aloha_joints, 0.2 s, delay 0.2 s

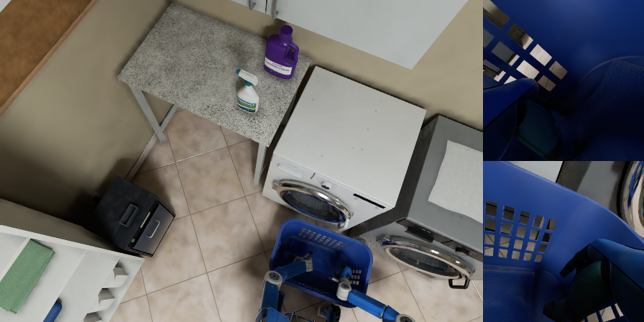R joints 49 49 -90 108 11 -72 132, 502 -149 182, 13 22 -97, 85 -53 0, 30, tips 15 16 124, 15 78 125, 7 43 74. L joints 40 13 -78 49 28 -84 143, 491 156 23, -3 -1 -100, -14 -99 1, 29, tips 15 -16 124, 15 -78 126, 7 -43 74. Torso joints 76. Base. Camera 246 414 2282, 33 11 -94, 32 -95 1
[0.699, 0.223, -1.355, 0.864, 0.485, -1.466, 2.490, 0.31, 0.015, -0.016, 0.124, 0.015, -0.078, 0.126, 0.007, -0.043, 0.074, 0.850, 0.860, -1.574, 1.893, 0.189, -1.250, 2.310, 0.31, 0.015, 0.016, 0.124, 0.015, 0.078, 0.125, 0.007, 0.043, 0.074, 0.076, 0.000, 0.000, 0.000]

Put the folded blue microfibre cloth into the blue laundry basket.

[0.698, 0.208, -1.356, 0.851, 0.482, -1.468, 2.493, 0.19, 0.015, -0.023, 0.124, 0.015, -0.068, 0.126, 0.007, -0.043, 0.074, 0.850, 0.860, -1.574, 1.893, 0.189, -1.250, 2.309, 0.31, 0.015, 0.015, 0.124, 0.015, 0.078, 0.125, 0.007, 0.043, 0.074, 0.076, 0.000, 0.000, 0.000]
